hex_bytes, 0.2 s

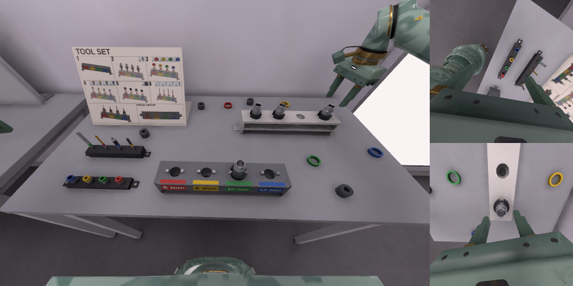R 433 285 449, 0 100 0, -23 0 97, 52. L -401 191 142, -1 100 0, -19 0 98, 110. Base. Head 0 50. Camera 1304, 0 76 64, 100 0 0

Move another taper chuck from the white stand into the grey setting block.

8018048F67E67FB800876800800800800800800000800800800800800
